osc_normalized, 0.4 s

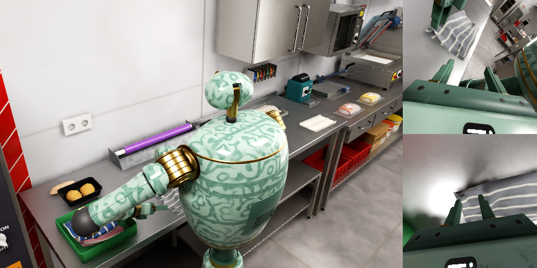R 432 -8 49, 0 0 -100, 1 -100 0, 38. L 291 128 106, 1 -90 -43, -89 -21 41, 71. Base. Camera -669 768 1105, 64 -59 -48, -67 -75 3

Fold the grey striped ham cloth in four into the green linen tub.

[-0.009, -0.033, -0.051, 0.000, 0.000, 0.000, 0.30, 0.000, 0.000, 0.000, 0.000, 0.000, 0.000, -0.29, 0.000, 0.000, 0.000]
